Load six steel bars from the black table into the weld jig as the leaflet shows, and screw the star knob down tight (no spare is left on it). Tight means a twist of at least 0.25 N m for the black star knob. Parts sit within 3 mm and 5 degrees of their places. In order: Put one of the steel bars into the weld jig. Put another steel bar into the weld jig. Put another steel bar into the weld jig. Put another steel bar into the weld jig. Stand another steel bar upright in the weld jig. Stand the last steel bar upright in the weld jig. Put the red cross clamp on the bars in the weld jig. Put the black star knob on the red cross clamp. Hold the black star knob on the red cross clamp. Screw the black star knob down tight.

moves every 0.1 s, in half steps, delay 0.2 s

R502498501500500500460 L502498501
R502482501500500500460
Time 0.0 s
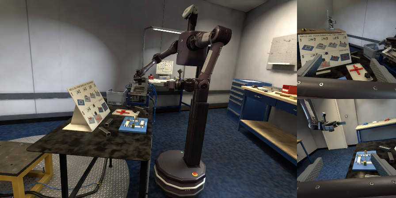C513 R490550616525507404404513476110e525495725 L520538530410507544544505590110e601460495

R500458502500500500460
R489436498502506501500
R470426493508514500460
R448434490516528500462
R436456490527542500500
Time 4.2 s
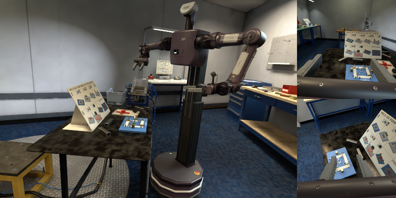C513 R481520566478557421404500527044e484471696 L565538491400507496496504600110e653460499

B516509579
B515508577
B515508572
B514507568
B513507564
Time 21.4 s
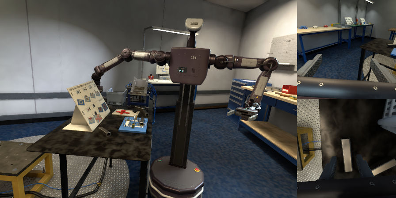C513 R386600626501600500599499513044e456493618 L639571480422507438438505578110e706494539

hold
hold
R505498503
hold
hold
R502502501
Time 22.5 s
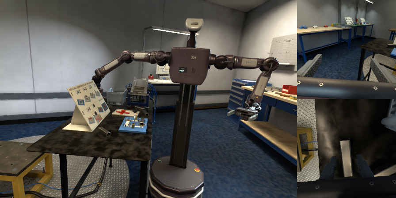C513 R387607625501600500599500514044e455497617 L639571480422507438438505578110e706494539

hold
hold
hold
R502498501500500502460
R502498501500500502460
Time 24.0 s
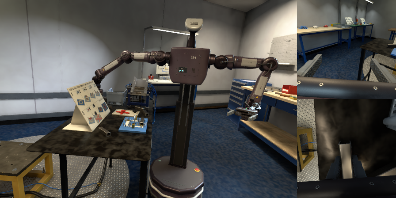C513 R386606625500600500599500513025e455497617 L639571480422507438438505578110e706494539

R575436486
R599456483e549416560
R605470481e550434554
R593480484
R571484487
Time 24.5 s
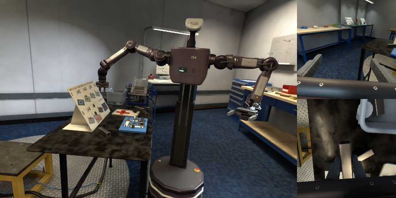C513 R403588622499600501599501514025e463474629 L639571480422507438438505578110e706494539

R539490493
R514496499
hold
hold
hold
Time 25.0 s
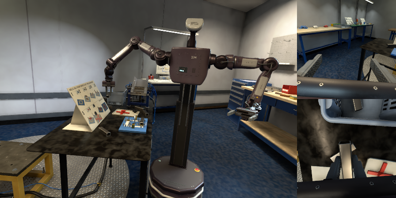C513 R416586619500600500599500513025e471465636 L639571480422507438438504578110e706494539

R502498501498498500500
R502494501 L502496501
R500482502500500500500e500484500 L502484501e500484500
R500464502e500466498 L502468501e500468500
R500452502e502456500 L502456501e500456500
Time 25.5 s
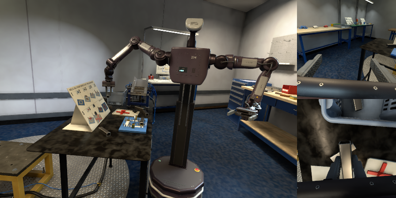C513 R415585620500600500599500514025e471465636 L639571480422507438438504578110e706494538

R502446501e505452503 L502448501e500448500
R502448501e504452501 L502448501e500450500
R502456501e500458500 L502458501e500460500
R502460500e500462500 L502464501e500464500
R502466500e498466500 L500470502e500470500
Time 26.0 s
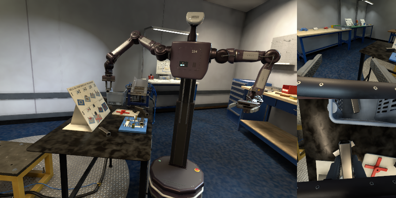C513 R415572620500600500599500514025e471454636 L639558480422507438438505578110e706482538

R502482501e496478499 L500482502e500484500
L503496503
hold
hold
hold
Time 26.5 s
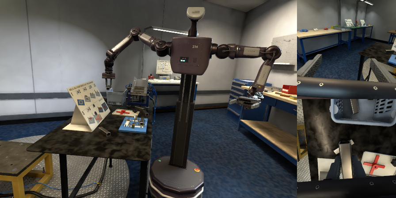C513 R415568619500600500599500514025e470447635 L639553480422507438438505578110e706476539

hold
B505504496
B514511487
B526520477
B536528469
B543533463
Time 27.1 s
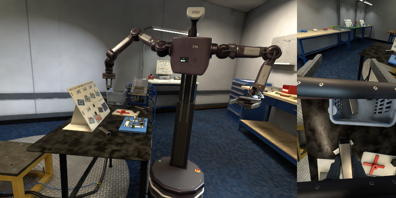C513 R416568621500600500599500512025e472447634 L638552478421507439439505579110e706476533

B547535460
B547535460
B543532463
B535526468
B526520476
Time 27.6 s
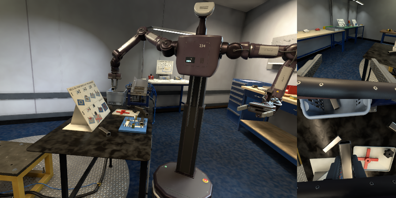C513 R431567614500600500600500498025e488447622 L631553442413507451451504587110e705476490

B516512486
hold
L499496506
hold
hold
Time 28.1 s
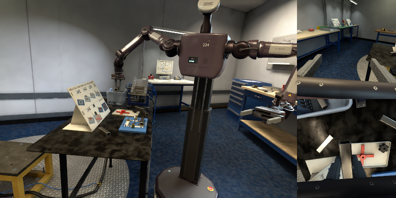C513 R438567611500600500600500491025e495447615 L624553424410507458458504591110e702476466

hold
hold
hold
hold
hold
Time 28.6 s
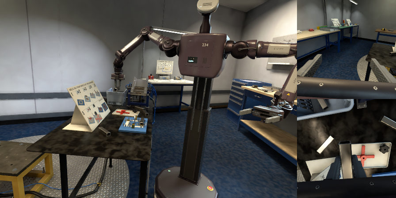C513 R437567612500600500600500491025e495447615 L623553425410507457458504590110e702476467

hold
R509504479
R520512452
R531518429
R539522411
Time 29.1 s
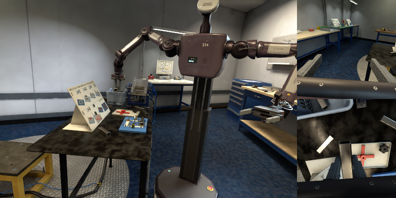C513 R438568610500600500600500491025e495447615 L623553425410507457458505590110e702476467

R544526399500498500500
R545528393
R546528390498498499500
R547526392498498500500
R547526392500496500500
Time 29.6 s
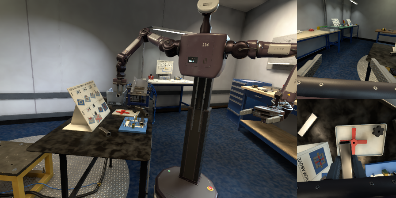C513 R448575585500600501600500492025e492451614 L623553425410507457457504590110e702476467

R546528390
R546528390498498500500
R545528393498498500500
R545532393500496500500
R543534393500496500500
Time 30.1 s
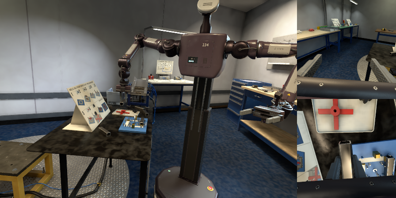C513 R460583555500600500600500494025e481465607 L623553425410507457457504590110e702476467

R541536402
R536540418498498500500
R523544449
R510542481
R504526499
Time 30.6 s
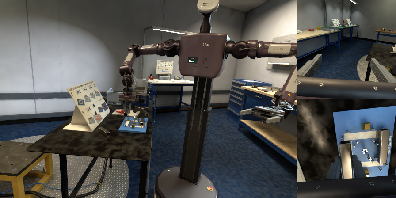C513 R471594528500600500600500497025e472487592 L623553425410507457457504590110e702476467

hold
hold
hold
hold
hold
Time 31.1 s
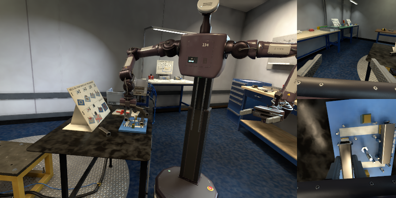C513 R473600525500600499600500497025e472491588 L624553425410507457458504590110e702476467

hold
R498498500
hold
hold
hold
R500500502
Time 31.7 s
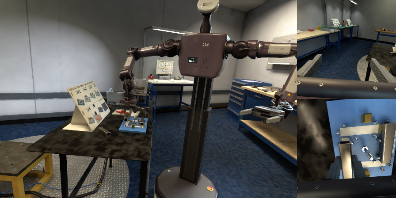C513 R472600525500600499600500497025e472491588 L623553425410507457458504590110e702476467

R500504502
R500508502
R500510502
R502510501
R502508501502498500500
R500508502
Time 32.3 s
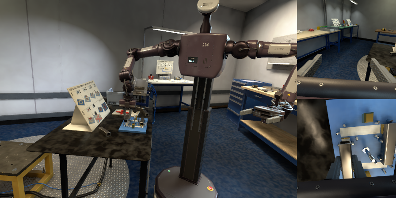C513 R472602525500600500600500497025e472492588 L623553425410507457458504590110e702476467

R500508502500500500500
R500510502
R500510502
R502508501
R500510502
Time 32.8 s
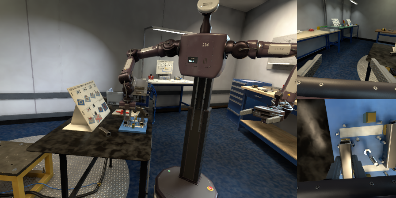C513 R472605525500600500600500498025e472494587 L623553425410507457458504590110e702476467

R500510502
R500508502
R500508502
R500506502e498500492
hold
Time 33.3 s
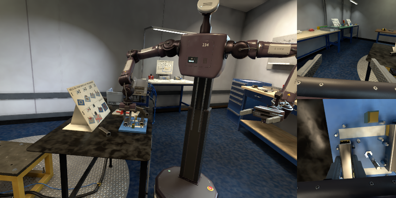C513 R472608525500600500600500498025e472496586 L623553425410507457458504590110e702476467

hold
hold
R500498502
hold
hold
hold
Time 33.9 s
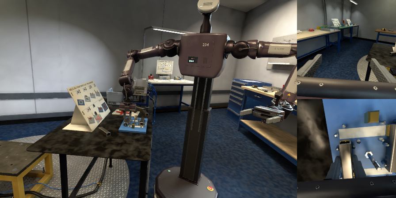C513 R472609525500600500600500498025e472495585 L624553425410507457458504590110e702476467

hold
R500500502500500500519
hold
hold
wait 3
R500488502
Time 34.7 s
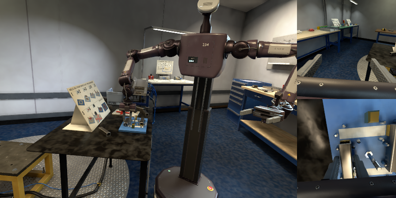C513 R472609525500600500600500498039e472495585 L624553425410507457458504590110e702476467

R500462502
R493446514500488502500
R477450540503460505500
R458464565504438509500
R448480584504424509500
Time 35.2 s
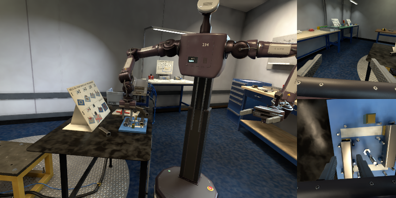C513 R471602526500600501600500501044e471491588 L623553425410507457458504590110e702476467

R444490593507416511500
R440496594507412511500
R439498597505412511500
R435500600505412511500
R434500604505412511500
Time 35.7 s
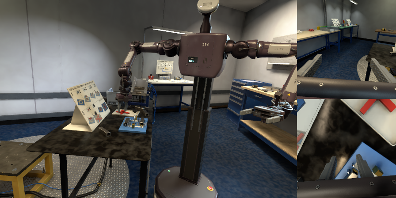C513 R457597548489599502574507567044e475476600 L624553425410507457458504590110e702476467

R433500606505414511500
R433500606505418511500
R435502606505422511500e505486503
R435502606505428511500e500502502
R435500606504436509500
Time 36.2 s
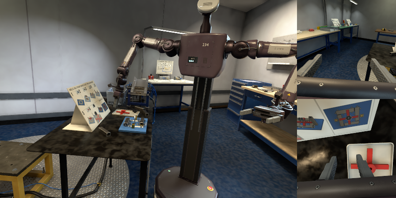C513 R439597576481598494501507600044e480463605 L624553425410507457458504590110e702476467

R437500605504446507500
R441500598503458505500
R450498586501472504500
R462498566501486504500
R476498545500494502500
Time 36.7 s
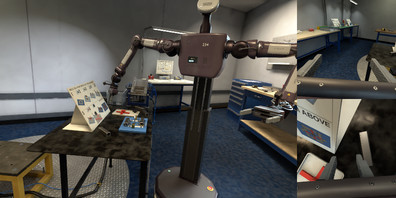C513 R421598605479597486447501585044e478467604 L623553425410507457458505590110e702476467

R490498519500498502500
hold
hold
hold
hold
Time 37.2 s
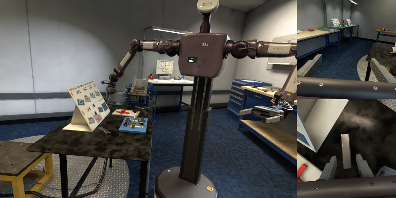C513 R415598615479597485441500581044e477473603 L623553425410507457458505590110e702476467

R502498501
hold
R505498503
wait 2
R502500500
hold
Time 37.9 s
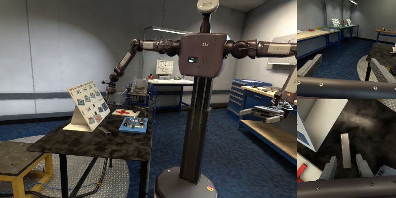C513 R415598615479597485441500581044e477473603 L623553425410507457458505590110e702476467

R495510495
R487524489
R482538484
R480544484
R488540491
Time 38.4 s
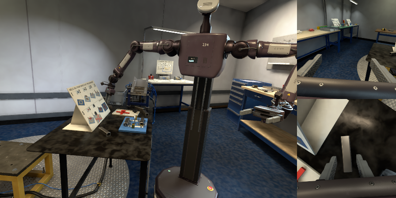C513 R413602613479597485441500581044e477476602 L623553425410507457458504590110e702476467

R498530499
R502516501
R504504501
hold
hold
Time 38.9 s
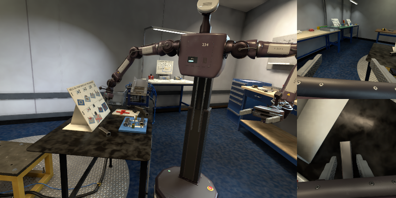C513 R410610611479597485441500581044e476488599 L623553425410507457458505590110e702476467

R500498500500500500460
R500498500500500500460
R502498501500500500460
hold
hold
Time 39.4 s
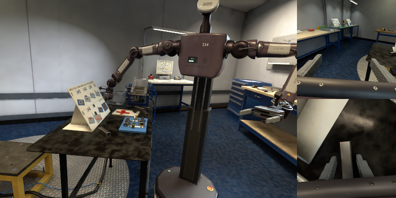C513 R410610611479597485441500581044e476488599 L623553425410507457458505590110e702476467

R502498500500500500470
hold
hold
R502496501
R502476501
R504450499
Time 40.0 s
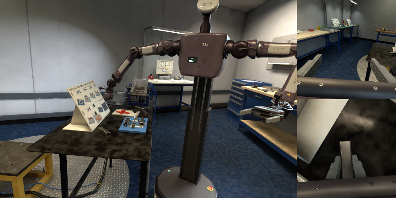C513 R410610611479597485441500581025e476488599 L623553425410507457458505590110e702476467

R517424492500502500500
R541410480500506500500
R564412464500508500500
R582424448498512500500
R590440438498514500500e544412520
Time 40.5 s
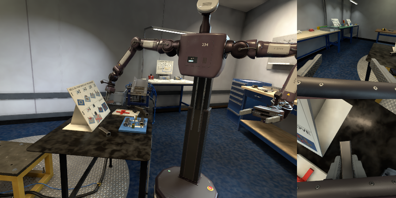C513 R416593608478597486444499583025e478470604 L623553425410507457458505590110e702476467

R595452432500516498500
R596464430500518498500
R596472428500518498500
R595480422498518499500
R594486418498520500500
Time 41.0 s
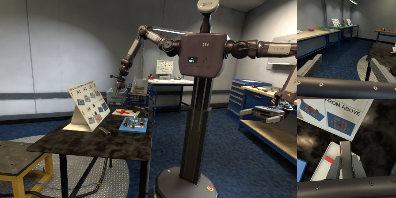C513 R441580590476597489457499590025e489446608 L623553425410507457457504590110e702476467

R589494415500522500500
R587500414500522498500
R581508409500524498500e472548503
R574516406500526500500
R563530403500526500500
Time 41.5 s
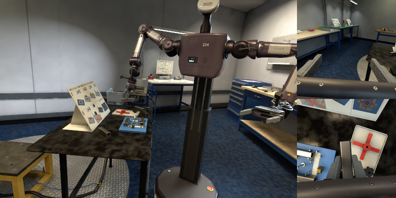C513 R465578567475597494476500597025e491444608 L624553425410507457457504590110e702476467

R553544403500526500500
R534558416500524500500
R518572436500520500500
R510570465500512500500
R506554490
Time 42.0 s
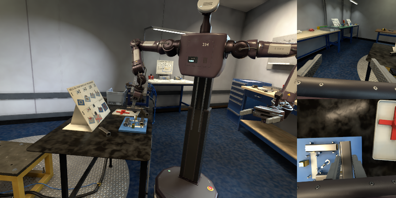C513 R479590542474597500499500600025e476474601 L623553425410507457457504590110e702476467

R502530501
hold
hold
hold
hold
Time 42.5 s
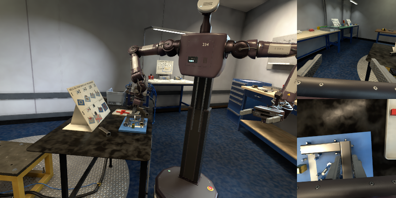C513 R480600538474597501502500600025e474487595 L624553425410507457458504590110e702476467

hold
R500500502
R501504504498500500500
R501508504
R499508502
R500508500
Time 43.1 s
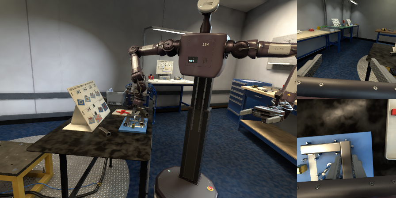C513 R480601538474597501502500600025e474487595 L624553425410507457458504590110e702476467

R500510502
R500510502
R500508502
R500508502
R500510502
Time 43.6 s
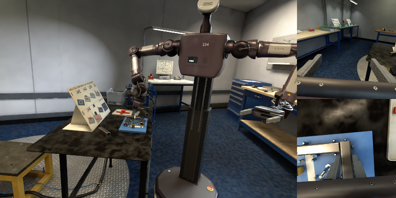C513 R480604539474597501502500600025e474489594 L624553425410507457458504590110e702476467

R500510502
R500506502
hold
hold
R500498502
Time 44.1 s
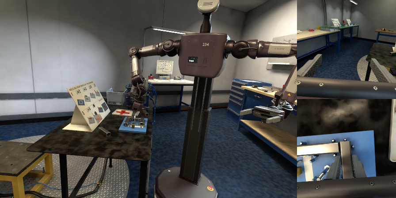C513 R480606539474596500502500600025e474490594 L624553425410507457458504590110e702476467

hold
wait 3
R500500502500500500519
hold
hold
hold
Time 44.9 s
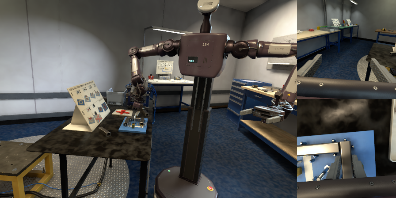C513 R480606539474596500502500600025e474490594 L624553425410507457458504590110e702476467

hold
hold
R500486502
R499462502
R475444508496494511500
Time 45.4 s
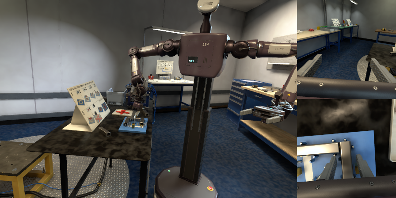C513 R479606539474597501502500600044e474490594 L624553425410507457458504590110e702476467

R438438517494484528500
R411442525493476539500
R402450529493474541500
R398456530493476541500
R388454532492476543500
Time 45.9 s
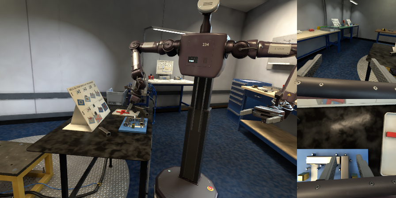C513 R468593541458590494491503600044e475476600 L624553425410507457458504590110e702476467

R383452534491476541500
R383450536492478537500
R391454534495482530500
R410462529497488521500
R436470523496492511500
